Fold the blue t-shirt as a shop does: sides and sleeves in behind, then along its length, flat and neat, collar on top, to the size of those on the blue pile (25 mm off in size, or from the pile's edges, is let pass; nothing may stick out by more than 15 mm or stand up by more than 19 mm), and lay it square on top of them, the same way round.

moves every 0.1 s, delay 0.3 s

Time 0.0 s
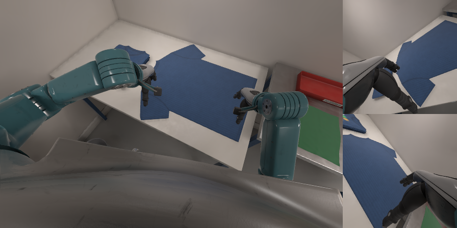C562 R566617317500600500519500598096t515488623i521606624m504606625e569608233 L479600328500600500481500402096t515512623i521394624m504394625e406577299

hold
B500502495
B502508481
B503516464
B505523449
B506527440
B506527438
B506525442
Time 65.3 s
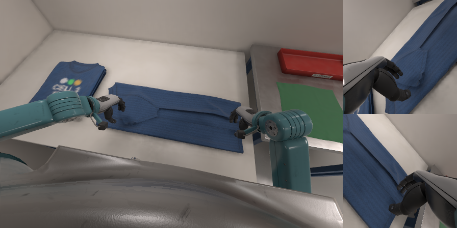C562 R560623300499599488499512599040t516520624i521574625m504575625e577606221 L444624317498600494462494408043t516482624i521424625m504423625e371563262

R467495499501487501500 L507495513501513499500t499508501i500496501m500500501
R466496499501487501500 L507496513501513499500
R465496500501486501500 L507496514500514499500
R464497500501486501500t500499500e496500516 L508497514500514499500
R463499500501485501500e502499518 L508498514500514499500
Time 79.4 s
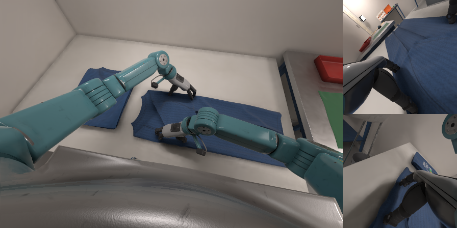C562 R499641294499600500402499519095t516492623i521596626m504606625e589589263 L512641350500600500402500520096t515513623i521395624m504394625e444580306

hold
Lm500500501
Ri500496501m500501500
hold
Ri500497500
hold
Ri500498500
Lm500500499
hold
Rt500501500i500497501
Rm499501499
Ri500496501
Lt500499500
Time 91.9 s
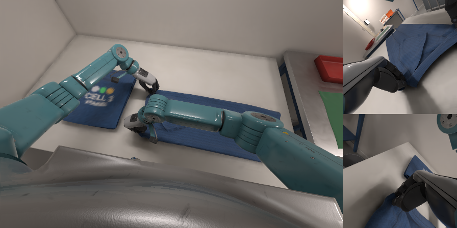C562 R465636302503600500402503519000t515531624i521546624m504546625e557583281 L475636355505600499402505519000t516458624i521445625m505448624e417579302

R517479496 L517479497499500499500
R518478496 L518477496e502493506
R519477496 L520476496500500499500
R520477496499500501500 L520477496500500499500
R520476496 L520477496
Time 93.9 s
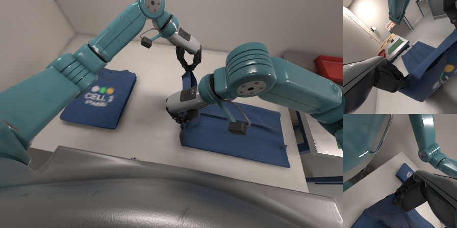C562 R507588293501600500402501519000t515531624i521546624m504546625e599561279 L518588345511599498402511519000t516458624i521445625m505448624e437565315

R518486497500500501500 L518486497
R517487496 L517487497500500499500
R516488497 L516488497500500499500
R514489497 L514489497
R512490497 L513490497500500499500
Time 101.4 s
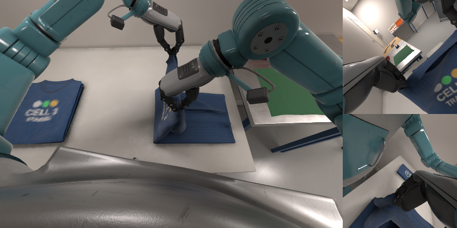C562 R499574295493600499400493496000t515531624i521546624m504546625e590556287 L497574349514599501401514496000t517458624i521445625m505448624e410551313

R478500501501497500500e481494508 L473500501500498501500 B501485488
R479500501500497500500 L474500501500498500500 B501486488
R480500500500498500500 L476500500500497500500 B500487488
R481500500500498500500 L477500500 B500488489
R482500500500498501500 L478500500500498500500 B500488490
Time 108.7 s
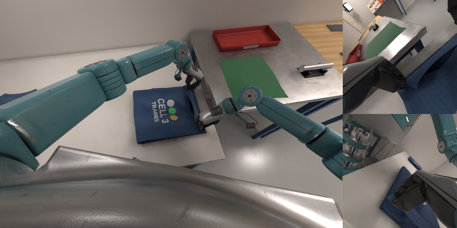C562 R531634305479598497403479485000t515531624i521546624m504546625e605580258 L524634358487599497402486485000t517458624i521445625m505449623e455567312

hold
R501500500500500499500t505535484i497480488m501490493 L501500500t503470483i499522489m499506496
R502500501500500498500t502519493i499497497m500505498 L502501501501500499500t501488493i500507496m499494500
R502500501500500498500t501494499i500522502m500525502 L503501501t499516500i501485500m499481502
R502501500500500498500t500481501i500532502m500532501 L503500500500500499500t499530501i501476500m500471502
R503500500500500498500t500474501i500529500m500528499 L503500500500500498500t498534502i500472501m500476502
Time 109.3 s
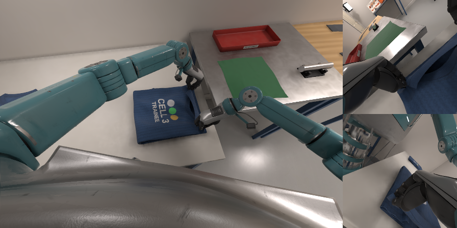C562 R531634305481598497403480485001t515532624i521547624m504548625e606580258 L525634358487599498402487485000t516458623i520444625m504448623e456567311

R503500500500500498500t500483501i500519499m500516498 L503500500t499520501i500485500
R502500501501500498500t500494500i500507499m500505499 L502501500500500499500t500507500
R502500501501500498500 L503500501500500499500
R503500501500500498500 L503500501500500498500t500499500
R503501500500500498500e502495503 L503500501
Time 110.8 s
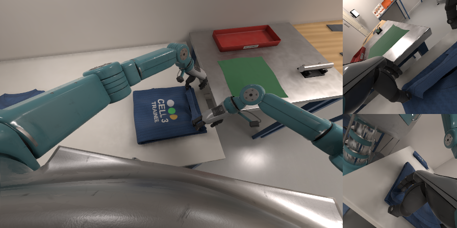C562 R536635305492600499402491484055t515512624i521581625m504581625e607576259 L529635359494600499401494484054t515488624i521418625m504419625e458568310

R502500500 L502500501500500499500
hold
R500500500
hold
hold
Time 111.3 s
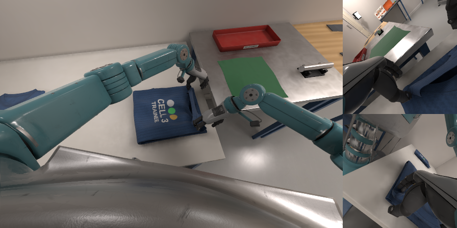C562 R537635305494600499401494484055t515512624i521581625m504581625e608576260 L531635359497600499401497484054t515488624i521418625m504419625e459569310

hold
R500493500t500507500i500496500m500496500 L499493500t500495500i500505500m500505500
R500487500t500512500i500490500m500490500 L499487500t500490500i500510500m500510500
R500484500t500513500i500488500m500489500 L499484500t500488500i500512500m500512500
R500484500t500511500i500488500m500489500 L499484499t500489500i500512500m500512500
R500484500t500510500i500489500m500489500 L499484499t500490500i500511500m500512500
R500484500t500502499i500499500m500499500 L499484500t500491500i500504500m500506500
R500484500t501514496i500491498m500496499 L499483501t500496500i500505500m500505500
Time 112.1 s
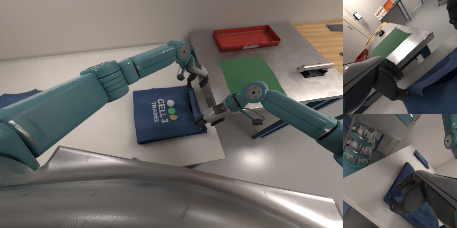C562 R537630305494600500401494484033t515523625i521571625m504572625e609574260 L530629359497600500401497484034t515478625i521429625m504429626e455567312

R500485500t500503500i500496500m500496500 L499484500t500496500e494492505
R500491501t500501501m500496501 L499491500t500494498i500505499m500504499e495494504
R499496501500502500500t500498502m500497501 L498497500t500498500i500502500m500501500e497498502
R499499501500503500500t501510497i500493498m500496499 L498500500500499500500
R499500501500504500500t500501500i501500500m500499500 L497500500m500499500
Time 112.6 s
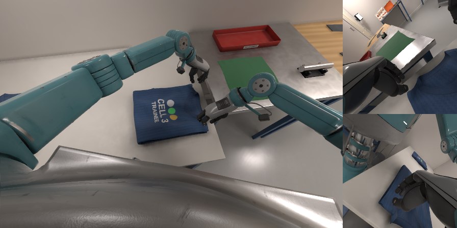C562 R537622305494600500401494484012t516535623i521561624m504564625e610571261 L530622359497600500401497484016t515469625i521438625m504439626e452565313

R498500502500505500500i500501501 L496500500500499500500
R497499503500507500500 L495499500500498500500
R496499503499508500500t500497501i500501500 L494499501500498500500
R496499503499509500500 L493499500500498500500
R495499503500510500500 L492499501500497499500
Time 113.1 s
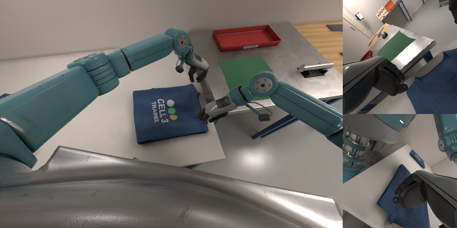C562 R536621306495600500401495491010t515535624i521560626m504561625e611571260 L528621359497600500402497483012t515467625i521440625m504440625e449565314

R495499504500511499500 L491499501500497499500
R495499504500512499500 L491499501500497500500
R494499505500513500500 L490499500500497500500
R494499505500514500500 L489499500500497500500
R494498506500515500500 L488499501500496500500
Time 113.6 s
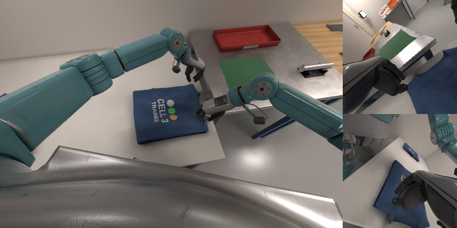C562 R534620308495600500401495510012t515533625i521560625m504561626e611572259 L524620359497600500402497478012t515467625i521440625m504439625e444565314

R493498506500515500500 L488499501500496500500
R493498506500516500500 L489498501500496500500
R493498506500516500500 L488498501500496500500
R493498506500517500500 L487498501500496500500
R492499506499517500500e494505502 L486498501500496499500
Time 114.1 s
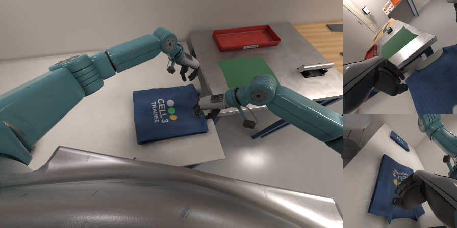C562 R530619311496600501407496536012t515533625i521560625m504561626e610574259 L518619360497600500404497471012t515467625i521440625m504439625e437566314

R492499506499518499500 L486498501500496499500
R492498507500518499500 L486498501500495500500
R491498506500518500500 L486499501500495500500
R492498507500519500500 L486498501500495500500
R492498507500519500500 L485498501500496500500
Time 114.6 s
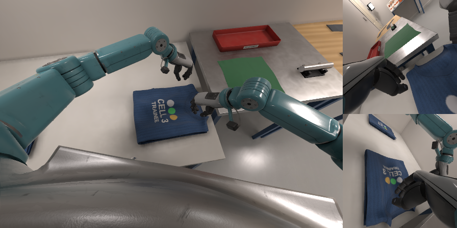C562 R526619315497600501423497564012t515533625i521560625m504561626e606578260 L511619360498600500407498464012t515467625i521440625m504439625e429567313

R492498507500519500500 L485498501500496500500e486496499
R491498507500519499500 L486499501500495500500
R492498507500519499500 L486498501500495500500
R492498507500518499500 L486498501500496500500
R492498506500518500500 L486498501500496499500
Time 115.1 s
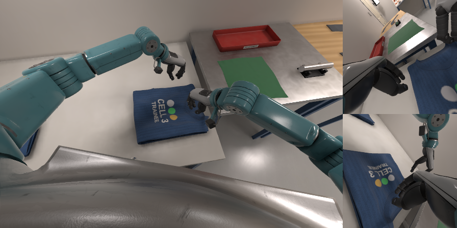C562 R523618318497600501446497584012t515533625i521560625m504561626e600583261 L504618361498600500410498457012t515467625i521440625m504439625e423566312

R492498506499518500500 L486498501500495499500
R492498507499517499500 L486498501500495500500
R492498507500517499500 L487499501500496500500
R492499506500517499500 L487499501500496500500
R492499505500516499500 L488498501500496500500
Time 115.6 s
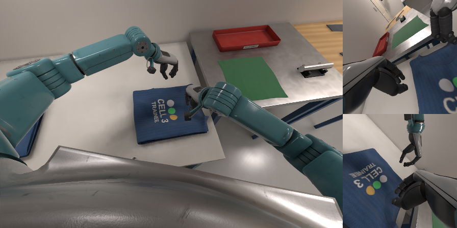C562 R518617322498600501478498597012t515533625i521560625m504561626e588588265 L497617362499600500414499449012t515467625i521440625m504439625e416566310

R493499505500515500500e480501508 L488498501500496500500
R494499506500515500500 L489499501500496500500
R494498506500514499500 L489499501500497500500
R493498505500513499500 L489499500500497500500
R494498505500512500500 L490499500500497500500
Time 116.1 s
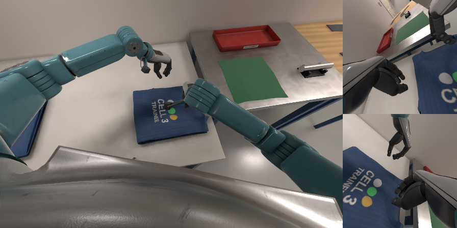C562 R514616325499600501508499600012t515533625i521560625m504561626e576591269 L490616362500600500418500443012t515467625i521440625m504439625e411565308

R495499504500512500500 L491499501500497500500
R496499504500511500500 L492499501500497500500
R496499503500509500500 L493499500500498500500
R496499503500508500500 L494499500500498500500
R497499503500507499500 L495499501500498500500
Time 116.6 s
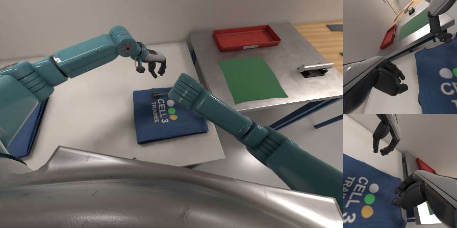C562 R511615328499600501534500594013t515533625i521560625m504561626e564591272 L484615363500600500422500437012t515467625i521440625m504439625e406565306

R497499503500506499500 L495499501500498500500
R497500502500505500500 L496499500
R499500501e498496504
R500500500500502500500e502495505 L499500500
hold
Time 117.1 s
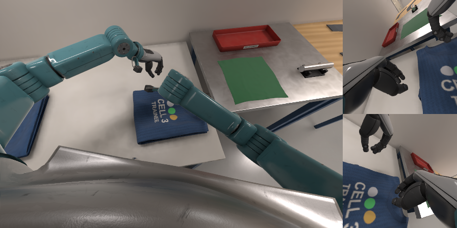C562 R509614330500600500546500589013t515533625i521560625m504561626e558590273 L481614363500600500424500435012t515467625i521440625m504439625e404564305

hold
hold
B499502497
B497507487
R499500500 B493515473
B489524460
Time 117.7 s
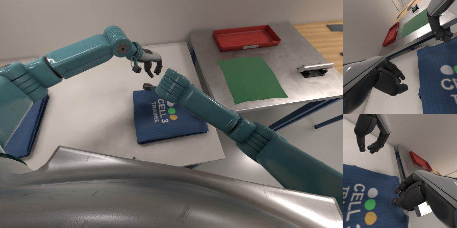C562 R509615330500600500549500587013t515533625i521560625m504561626e559589274 L481615363500600500424500435012t515467625i521440625m504439625e404564305

B487531449
B485536439
B483540432
B483543428
B483544427
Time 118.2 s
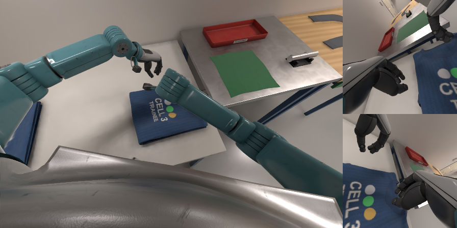C562 R509615330500600500549500587013t515533625i521560625m504561626e558589275 L480614363500600500424500435012t515467625i521440625m504439625e404564305

B483542429
B484539433
B486535440
B488529450
B490522462
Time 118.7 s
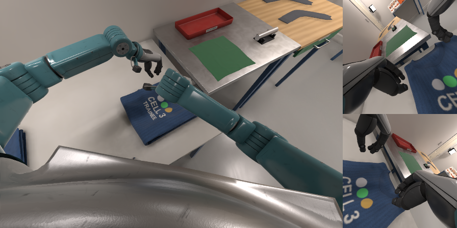C562 R509615330500600500549500587013t515533625i521560625m504561626e558589272 L481615363500600500424500435012t515467625i521440625m504439625e404564307

B493514475
B497506488
hold
hold
hold
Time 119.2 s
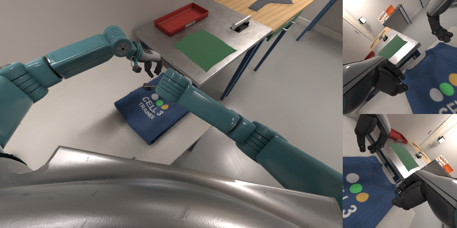C562 R509615330500600500549500587013t515533625i521560625m504561626e559589274 L481614363500600500424500435012t515467625i521440625m504439625e404564306

hold
hold
hold
R501501501t500496500i500505500m500504500 L501501501t500504500i500496500m500496500
R503503502t500490500i500510500m500509500 L502503503t500509500i500490500m500490500
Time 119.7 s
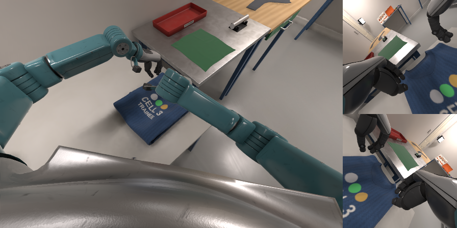C562 R509615330500600500549500587013t515533625i521560625m504561626e558589274 L481615363500600500424500435012t515467625i521440625m504439625e404564305

R506506504499501500500t500485500i500515501m500514500 L504506506t500514500i500485500m500485500
R508509506t500485500i500515501m500515500 L505509508499500501500t500515500i500485500m500485500
R510511507499501501500i500510500 L507511509
R511513508499502501500 L508512511499499501500
R513514509499502501500 L509514513499499501500
R513515510498502501500 L509515514499500502500
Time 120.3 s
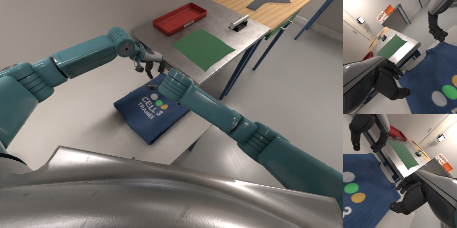C562 R512618332500600499550501587047t515516625i521578626m504578626e560589274 L483618366499600499424498435046t515483625i521422625m504422625e408566307

R514515510498502501500 L509515513
R513515509499502501500 L509515513499499501500
R513514509499501501500 L509514513499499501500
R512513509499501501500 L508513512
R511511508499501501500 L507512511500500501500
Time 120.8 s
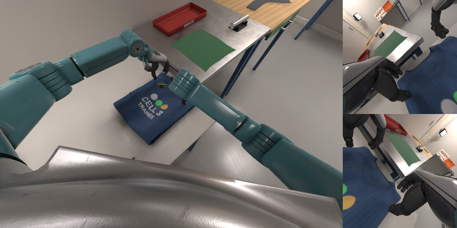C562 R519626337498600496553504585050t515515625i521579625m504580626e564590272 L487626373496600497425495434049t515485625i521421625m504421625e419568310

R508510506499501501500 L506510509
R506507504 L505506506
R504504503500501500500 L503504504500499501500
R502503501 L501504502
R500505501 L500505501500500500500
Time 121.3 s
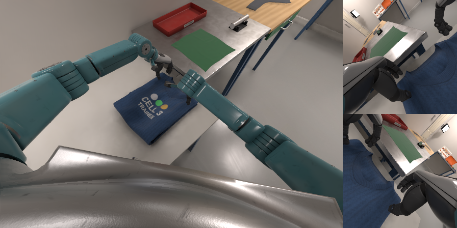C562 R524631340496600494554507584050t515515625i521579625m504580626e565590272 L491631378495600496425494434049t515485625i521421625m504421625e427569312

R500508500 L500508500
R500510500 L500510500
R500511499 L500511500
R500512499 L500512500
R499512500 L500513500
